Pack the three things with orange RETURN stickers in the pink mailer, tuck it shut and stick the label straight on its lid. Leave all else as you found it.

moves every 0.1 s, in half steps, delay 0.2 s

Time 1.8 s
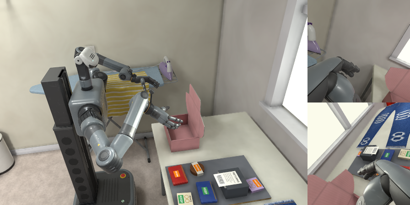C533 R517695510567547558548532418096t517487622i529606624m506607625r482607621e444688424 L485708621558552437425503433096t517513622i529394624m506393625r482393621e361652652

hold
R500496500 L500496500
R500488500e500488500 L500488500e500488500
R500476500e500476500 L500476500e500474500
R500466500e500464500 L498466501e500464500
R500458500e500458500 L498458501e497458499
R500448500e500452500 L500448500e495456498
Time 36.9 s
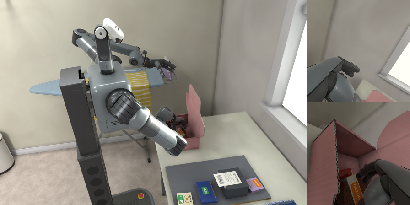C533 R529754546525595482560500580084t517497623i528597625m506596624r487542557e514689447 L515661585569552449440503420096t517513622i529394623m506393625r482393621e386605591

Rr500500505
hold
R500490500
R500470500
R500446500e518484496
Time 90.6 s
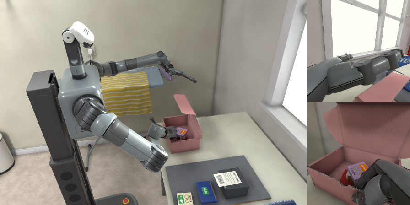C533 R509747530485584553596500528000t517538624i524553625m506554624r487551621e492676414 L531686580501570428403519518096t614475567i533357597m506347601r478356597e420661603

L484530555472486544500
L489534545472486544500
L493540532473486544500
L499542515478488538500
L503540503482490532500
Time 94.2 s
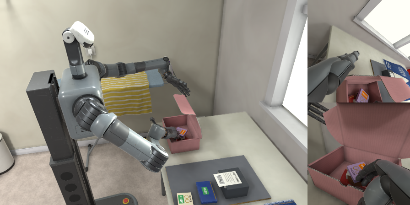C533 R509747530485584552596500528065t517506624i527587625m506587625r484587621e492676414 L526702596487524404410456501028t559397574i533357597m506347601r478356597e436662598

hold
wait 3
R499496498
R500478494
R503460486
R506444475499500496500e517460470
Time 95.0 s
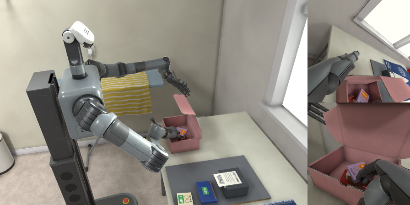C533 R509746529485584552596500528070t517503624i527589625m506590625r484590621e492676414 L526702596487524404410456501028t559397574i533357597m506347601r478356597e436662598

R511438460497500492500e515452460
R517444436496500482500e504454441
R524452415495500474500e488460426
R527456405493500470500e477460419
R532458405495500468500e472458423
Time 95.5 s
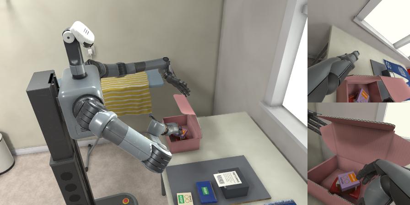C533 R513732518493586550596491528070t517503624i527589625m506590625r484590621e495666404 L526702596487524404410456501028t559397574i533357597m506347601r478356597e436662598

R537462414494500466500e472460434
R542466423491500465500e472466446
R546468432491500463500e475470456
R548472440493500462500e479474465
R555472448493500464500
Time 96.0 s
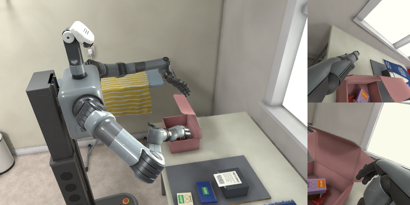C533 R524721495521587545589464529070t517503624i527589625m506590625r484590621e488655385 L526702596487524404410456501028t559397574i533357597m506347601r478356597e436662597

R565470457493500464500 L499500498
R579470478492502467500 L499502496500498500500
R593470498493502469500e519500518 L499504496
R597472516494500472500e528504530 L496506495500496500500
R598476524496500476500e531510540 L498506494500496500500
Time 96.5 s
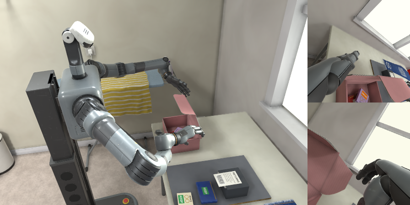C533 R542713484549578539572439532070t517503624i527589625m506590625r484590621e484651379 L526702595488524404410456500028t559397574i533357597m506347601r478356597e435662598

R590480531497500480500e534512547 L496504495
R582484532497500486500 L497504492500498500500
R563492528 L497504492500496500500
R544496520 L498504494
R519498512
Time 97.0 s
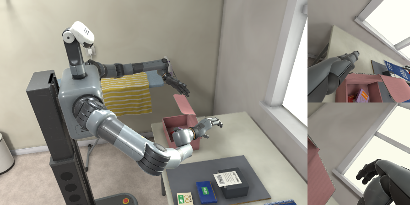C533 R567707491562570536560428535070t517503624i527589625m506590625r484590621e493653390 L526704594490524403410456498028t559397574i533357597m506347601r478356597e431664599

hold
hold
R500500500
hold
R498502505 L497504497499496496500
R493504509 L495508493497490492500
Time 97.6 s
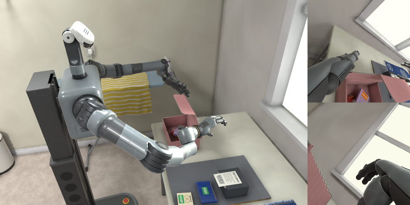C533 R571707493562570536560428535070t517503624i527589625m506590625r484590621e495654394 L526704593491524403410456497028t559397574i533357597m506347601r478356597e430664599

R491504512 L491514488496484489500
R490502514 L488516485495480485500
R491504516 L487518481494476483500e436520504
R491504516 L487518481492474484500
R493504515 L489518483492476484500
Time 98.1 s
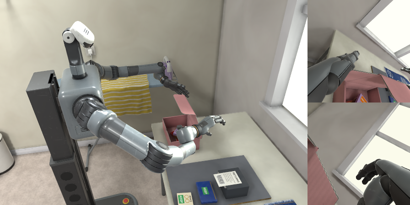C533 R570708496562570536560428535070t517503624i527589625m506590625r484590621e495656395 L525707591503521402408463489028t559397574i533357597m506347601r478356597e420668600

R492504514 L490516484495480485500
R493504511e506500511 L493512488496484489500
R495504510 L494510489495488493500
R495500515 L499504485
R492502518 L501502478
